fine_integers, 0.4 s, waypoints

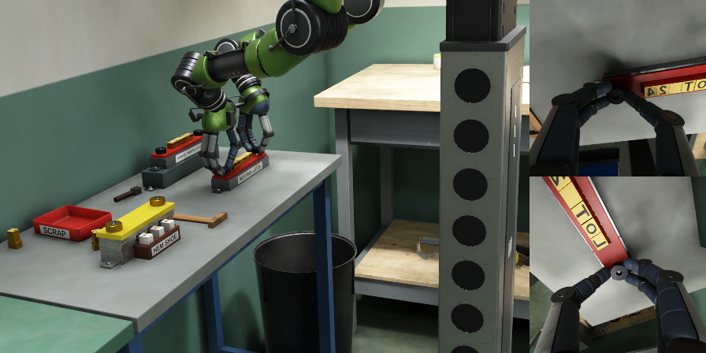R 448 -126 52, 0 0 -100, 92 -39 0, 17, tips 0 -17 144, 12 17 146, -12 16 146. L 450 47 52, 0 0 -100, -25 -97 0, 17, tips 0 17 144, 12 -16 146, -12 -18 146. Base. Camera -350 1432 519, 43 -85 -30, -90 -43 -6
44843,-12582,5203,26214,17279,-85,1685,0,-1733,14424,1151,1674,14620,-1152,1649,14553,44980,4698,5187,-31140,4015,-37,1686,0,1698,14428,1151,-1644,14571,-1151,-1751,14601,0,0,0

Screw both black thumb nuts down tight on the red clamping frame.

44966,-12441,5213,31176,3561,-3,151,0,-892,14117,1151,837,14334,-1151,970,14289,44835,4782,5197,-26369,17079,-57,151,0,535,13984,1151,-759,14300,-1151,-661,14238,-6,14,1
